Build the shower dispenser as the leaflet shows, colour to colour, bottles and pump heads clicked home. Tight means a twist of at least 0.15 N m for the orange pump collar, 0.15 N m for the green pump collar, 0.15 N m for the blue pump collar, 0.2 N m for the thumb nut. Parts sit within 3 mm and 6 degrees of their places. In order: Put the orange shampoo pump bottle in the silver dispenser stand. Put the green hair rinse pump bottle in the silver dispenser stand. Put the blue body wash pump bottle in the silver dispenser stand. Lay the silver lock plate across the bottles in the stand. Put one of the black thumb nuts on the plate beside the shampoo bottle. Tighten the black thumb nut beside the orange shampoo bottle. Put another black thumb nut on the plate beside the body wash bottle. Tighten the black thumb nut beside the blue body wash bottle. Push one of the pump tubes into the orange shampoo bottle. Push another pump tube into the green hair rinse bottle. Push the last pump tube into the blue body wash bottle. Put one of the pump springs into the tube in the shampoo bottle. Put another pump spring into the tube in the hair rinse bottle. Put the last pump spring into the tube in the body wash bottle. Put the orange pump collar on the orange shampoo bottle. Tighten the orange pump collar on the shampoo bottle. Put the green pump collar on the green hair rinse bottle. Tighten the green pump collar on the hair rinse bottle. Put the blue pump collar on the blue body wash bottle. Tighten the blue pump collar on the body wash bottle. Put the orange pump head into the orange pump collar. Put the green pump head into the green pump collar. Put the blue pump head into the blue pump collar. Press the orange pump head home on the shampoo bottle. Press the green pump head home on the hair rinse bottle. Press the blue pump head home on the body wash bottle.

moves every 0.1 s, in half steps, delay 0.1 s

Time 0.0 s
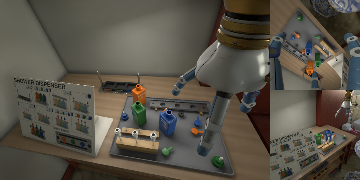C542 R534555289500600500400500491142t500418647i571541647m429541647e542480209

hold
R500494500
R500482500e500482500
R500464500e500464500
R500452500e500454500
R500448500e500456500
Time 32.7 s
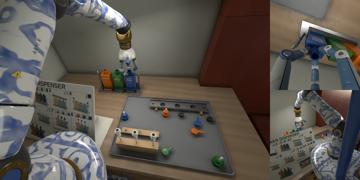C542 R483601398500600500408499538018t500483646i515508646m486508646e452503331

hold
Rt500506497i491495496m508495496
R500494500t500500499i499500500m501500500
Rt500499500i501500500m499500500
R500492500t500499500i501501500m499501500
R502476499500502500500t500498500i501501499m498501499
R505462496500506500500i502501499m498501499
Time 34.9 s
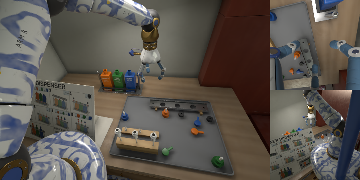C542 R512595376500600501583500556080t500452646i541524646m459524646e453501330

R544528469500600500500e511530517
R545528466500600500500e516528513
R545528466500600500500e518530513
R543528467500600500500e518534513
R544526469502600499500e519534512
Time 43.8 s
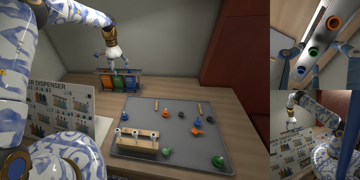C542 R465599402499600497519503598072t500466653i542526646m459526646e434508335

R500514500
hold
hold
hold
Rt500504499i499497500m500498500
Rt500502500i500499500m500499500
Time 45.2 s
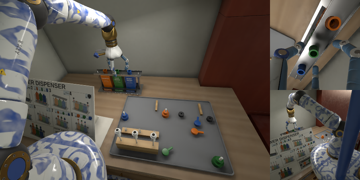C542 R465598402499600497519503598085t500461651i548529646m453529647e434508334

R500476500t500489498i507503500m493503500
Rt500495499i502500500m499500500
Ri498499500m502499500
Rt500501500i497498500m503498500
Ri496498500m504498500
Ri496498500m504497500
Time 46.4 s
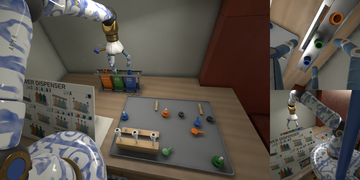C542 R469592398499600497518503598091t500449647i548527646m453527647e436503332

R604494423502492499500t500504500i489494500m511494500e540462476
R609498419502490499500t500505500i490494500m511494500e549464476
R609508419500488500500t500509500i490494500m510494500e552476481
R609520419500488500500t500512500i496497500m504497500e557486487
R606538422500490500500t500505500i496498500m505497500e559498493
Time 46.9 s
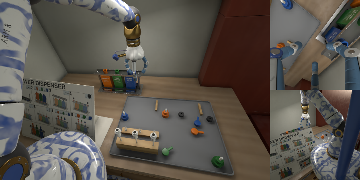C542 R496592378499600498508502600061t500459647i532519647m468518647e446494326

R602550424501492497500t500506500i497498500e563508498
R602556424501492497500t500504499i494497499m506497499e568518498
R600556424502490499500t500502500i499500500m501500500
R600558424500490500500t500501500i499500500
R601558426501490497500
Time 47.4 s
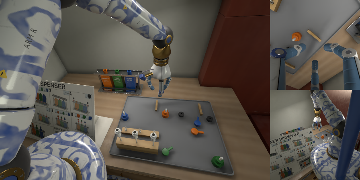C542 R520604360499600500500500600049t500467646i528516646m473516646e464497324

R595556428501492497500
R588552433502492499500
R565542450502494499500
R540532470
R517518487
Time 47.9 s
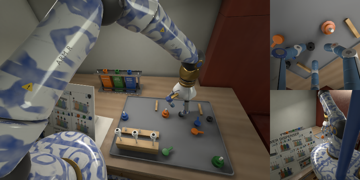C542 R544619342499600501493499600050t500467647i528517646m471517647e484505320

R505508496499500498500e500508506
Re494504507
hold
Rt500502500i499499500m501499500
R501510497t500505500i496498500m504497500
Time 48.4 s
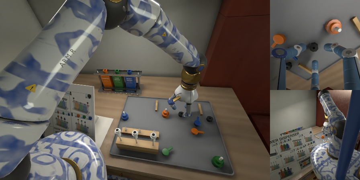C542 R546621341500600501492499600050t500467647i528517646m471517647e486508321

R501524497t500505500
R501532497t500505500i496498500m504498500
R499530498t500504500i496497500m505498500
R499520498t500501500i500499500m501500500
Rt500506498i494496498m507496497
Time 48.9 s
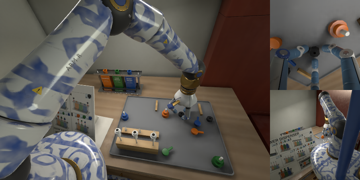C542 R546627341500600500492500600038t500474647i523514646m476514647e488511321

Rt500501500i499500500m501499500
R500500500t500505498i493496497m507496497
Rt500499501i501501501m499501501
Rt500503501i498499501m502499501
hold
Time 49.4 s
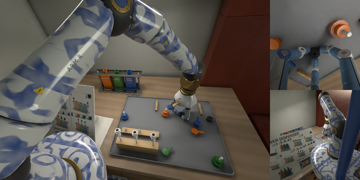C542 R546628341500600501492499600027t500478645i519511645m482511645e488512321

Rt500504500i497498501m503498501
Rt500505500i496498500m504498500
Rt500505500i496498500m504497500
Rt500502499i497498499m503498499
Rt500506496i491495495m509494495
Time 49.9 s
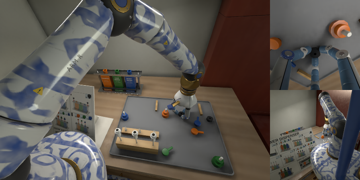C542 R546628341500600501493499600023t500482647i517510647m483510647e488511321

Rt500511494i485491492m515491492
Rt500513494i484491491m516490491
R500498500i485491492m516491491
R500488500
R500476500
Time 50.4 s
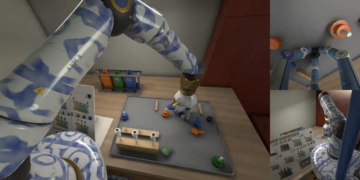C542 R546628341500600501492499600021t500482646i516509646m484509646e488511321

R500470500
R500472500
R500482500
hold
hold
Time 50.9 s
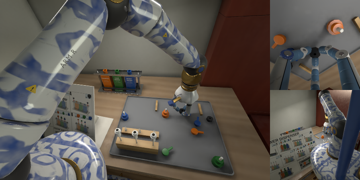C542 R546621341500600501493499600020t500482646i516509646m485509646e486508320

hold
R488482507500498500500
R471464515
R447450530500492500500
R422446544500488500500i486491492m514490492e434454507
R403450555501482502500e424454507
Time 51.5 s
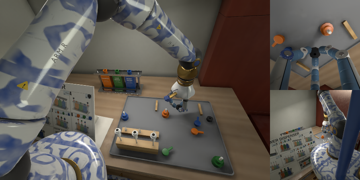C542 R540615344500600501490499599020t500482646i516509646m485509646e481502320

R393458561501478502500e423460505
R389466563500476500500
R389466563498476501500
R389466563499476503500
R391466562501476502500
